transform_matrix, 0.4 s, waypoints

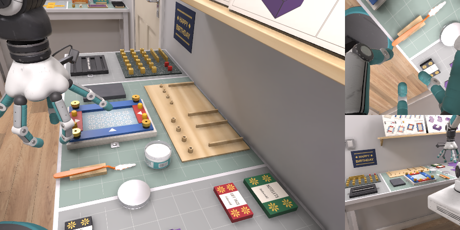R 342 -231 153, 2 0 -100, -32 -95 0, 59, tips 0 -38 147, 112 -37 129, 22 31 147, -22 30 146, -112 -36 130. Base. Camera 288 -686 462, 51 66 -55, 81 -58 6
matrix: 0.947 -0.321 0.022 0.342 -0.321 -0.947 -0.005 -0.231 0.022 -0.002 -1.000 0.153; gripper: 0.059; thumb: 0.000 -0.038 0.147; index: 0.112 -0.037 0.129; middle: 0.022 0.031 0.147; ring: -0.022 0.030 0.146; little: -0.112 -0.036 0.130
base: 0.000 0.000 0.000

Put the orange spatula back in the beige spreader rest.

matrix: 0.947 -0.321 0.002 0.342 -0.321 -0.947 -0.003 -0.235 0.003 0.002 -1.000 0.134; index: 0.112 -0.036 0.129; middle: 0.022 0.030 0.147; little: -0.113 -0.037 0.129
